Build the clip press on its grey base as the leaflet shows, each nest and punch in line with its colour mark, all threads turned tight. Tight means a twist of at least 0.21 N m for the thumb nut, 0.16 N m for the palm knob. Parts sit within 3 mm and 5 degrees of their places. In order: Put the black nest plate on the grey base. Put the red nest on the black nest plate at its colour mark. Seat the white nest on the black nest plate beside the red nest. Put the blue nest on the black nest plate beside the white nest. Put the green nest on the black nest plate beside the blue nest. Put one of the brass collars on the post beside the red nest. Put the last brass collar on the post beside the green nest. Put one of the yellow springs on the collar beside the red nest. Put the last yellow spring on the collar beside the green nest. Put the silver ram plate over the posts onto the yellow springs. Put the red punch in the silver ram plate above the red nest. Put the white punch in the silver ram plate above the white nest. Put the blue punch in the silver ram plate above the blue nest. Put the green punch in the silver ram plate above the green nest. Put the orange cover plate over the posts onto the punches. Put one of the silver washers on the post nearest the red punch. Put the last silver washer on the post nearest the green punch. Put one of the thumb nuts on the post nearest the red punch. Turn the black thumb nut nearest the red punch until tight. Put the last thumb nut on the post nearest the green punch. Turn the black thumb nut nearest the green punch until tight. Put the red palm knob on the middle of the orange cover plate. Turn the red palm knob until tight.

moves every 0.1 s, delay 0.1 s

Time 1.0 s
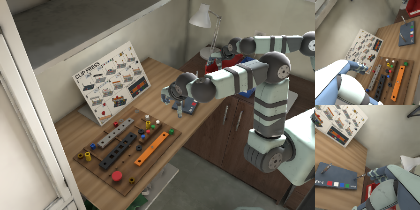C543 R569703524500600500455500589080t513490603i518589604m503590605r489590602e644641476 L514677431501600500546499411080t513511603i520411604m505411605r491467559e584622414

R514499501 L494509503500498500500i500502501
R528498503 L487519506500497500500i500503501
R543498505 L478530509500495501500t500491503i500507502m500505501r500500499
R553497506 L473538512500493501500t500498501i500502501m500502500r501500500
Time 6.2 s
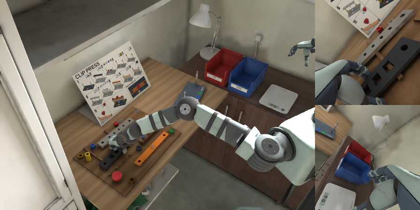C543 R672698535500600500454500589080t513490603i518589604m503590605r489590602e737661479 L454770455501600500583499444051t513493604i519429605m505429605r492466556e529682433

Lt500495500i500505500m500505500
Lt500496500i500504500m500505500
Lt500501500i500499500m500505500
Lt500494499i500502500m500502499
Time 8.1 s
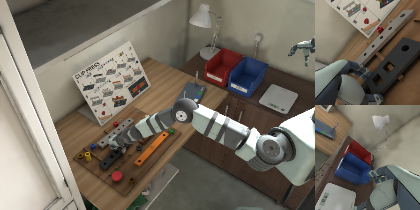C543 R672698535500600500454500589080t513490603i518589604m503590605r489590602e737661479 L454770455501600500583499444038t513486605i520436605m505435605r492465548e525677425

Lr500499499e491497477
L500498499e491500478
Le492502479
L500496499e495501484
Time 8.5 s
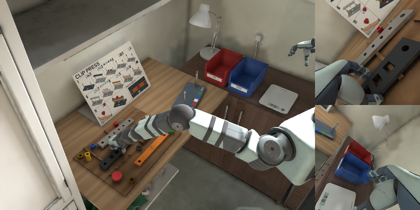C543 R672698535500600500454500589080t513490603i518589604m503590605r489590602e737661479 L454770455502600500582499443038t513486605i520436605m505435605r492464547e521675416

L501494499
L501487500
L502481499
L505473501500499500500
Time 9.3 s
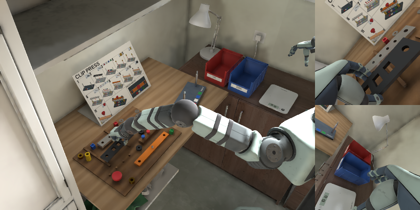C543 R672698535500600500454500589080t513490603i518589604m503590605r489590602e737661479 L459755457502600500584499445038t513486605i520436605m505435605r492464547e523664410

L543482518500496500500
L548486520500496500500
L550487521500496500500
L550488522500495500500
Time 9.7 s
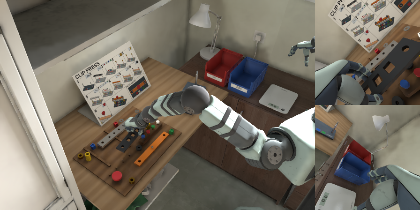C543 R672698535500600500454500589080t513490603i518589604m503590605r489590602e737661479 L476748465501600500586499450038t513486605i520436605m505435605r492464547e530652412

L550488521500495500500
L550488521500496500500
L550488521500496500500
L550488521500496499500
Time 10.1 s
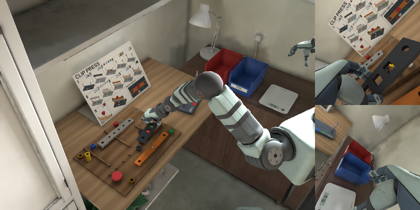C543 R672698535500600500454500589080t513490603i518589604m503590605r489590602e737661479 L500743475501600500590499456038t513486605i520436605m505435605r492464547e544643422

L550487521500496499500
L549488520500495500500
L549488520500495500500
L550488521500496500500e531496519
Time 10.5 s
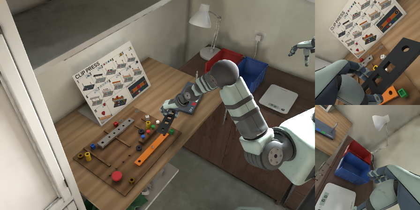C543 R672698535500600500454500589080t513490603i518589604m503590605r489590602e737661479 L518739483501600500592499462038t513486605i520436605m505435605r492464547e554639428

L549488521500496499500
L548489520500496499500
L547489520500495500500
L543493518500496500500
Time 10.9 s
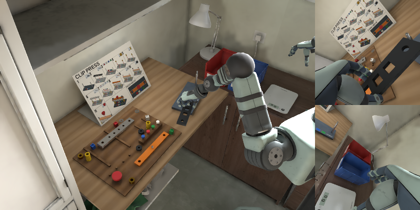C543 R672698535500600500454500589080t513490603i518589604m503590605r489590602e737661479 L541733493501600500595499469038t513486605i520436605m505435605r492464547e571637436

L536499515500497500500
L527504511500498499500
R499499498 L517506506
L509507503500499500500t503473492i498515497
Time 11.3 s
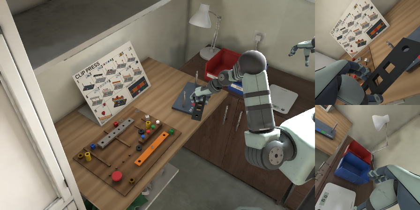C543 R673698535500600500454500589080t513490603i518589604m503590605r489590602e737661479 L554734499502600500596498472038t513486605i520436605m505435605r492464547e579639441

L503507500
L501504499500500500500
hold
hold
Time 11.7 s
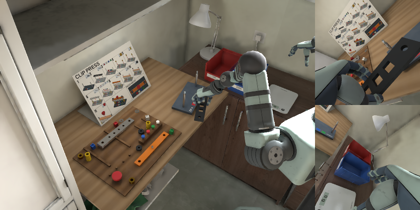C543 R673698535500600500454500589080t513490603i518589604m503590605r489590602e737661479 L555737499501600500596499473038t514486604i519435605m505436605r492464547e580641443

L499499498
hold
L499499498
L498499497
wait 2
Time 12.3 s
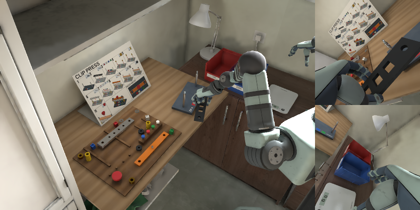C543 R673698535500600500454500589080t513490603i518589604m503590605r489590602e737661479 L554737499501600500596499473038t514486604i519435605m505436605r492464547e579641443

hold
B502500499
B508502495
Lt501473493 B519504489
B531507482
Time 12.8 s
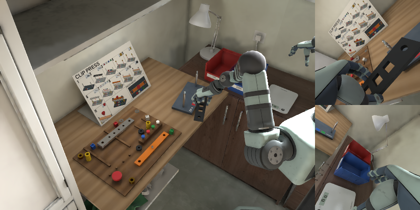C543 R673698535500600500455500589080t513490603i518589604m503590605r489590602e737661480 L554736500501600500596499472038t514486604i519435605m505436605r492464547e579641444

B541509477
B547510473
B551510471
B551510471
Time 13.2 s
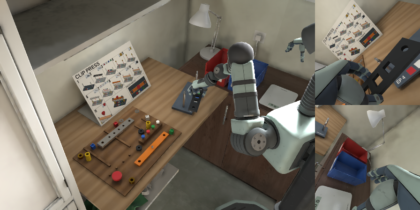C543 R671698546500600500461500592080t513490603i518589604m503590605r489590602e731661486 L550737518501600500594499466038t513487604i519436605m505436605r492464547e571641461

L502498497 B549510472
B545509474
B537507478
B527506484
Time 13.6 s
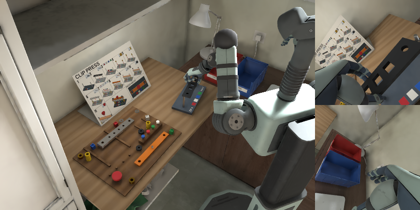C543 R670698560500600500468500595080t513490603i518589604m503590605r489590602e726661495 L547737542501600499591499459038t513487604i519436605m505436605r492464547e564641483

B515504491
hold
hold
hold
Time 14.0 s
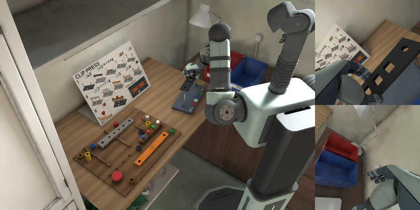C543 R670698566500600500471500596080t513490603i518589604m503590605r489590602e724661498 L547737552501600499590498456038t513487604i519436605m505436605r492464547e562640491

hold
hold
hold
hold
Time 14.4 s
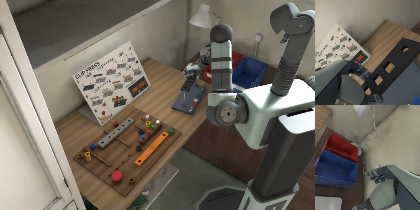C543 R670698565500600500471500596080t513490603i518589604m503590605r489590602e723661499 L547737551501600499590499456038t513487604i519436605m505436605r492464547e562641491

hold
hold
hold
hold
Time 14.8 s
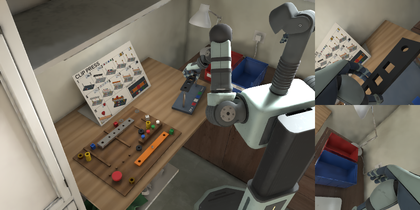C543 R670698565500600500471500596080t513490603i518589604m503590605r489590602e723661498 L547737551501600499590499456038t513487604i519436605m505436605r492464547e562641491

L499502500
L499504500t500473492
L499504500501500500500
L499504501
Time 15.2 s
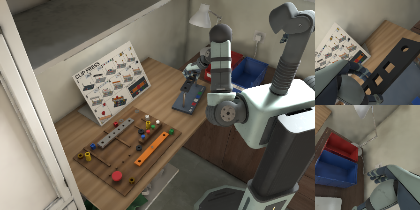C543 R670698565500600500471500596080t513490603i518589604m503590605r489590602e723661499 L547738551501600499590499456038t513487604i519436605m505436605r492464547e562641492

L499504501501501499500
L499504501
L499504500t503472493i499514497m500513496
L499504499
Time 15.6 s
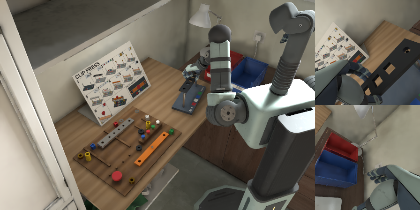C543 R670698565500600500471500596080t513490603i518589604m503590605r489590602e723661498 L547740552502600500589498455038t511487604i519436605m505436605r492464547e561643493

L499504498
L499504498
L499499499
Lt504472493
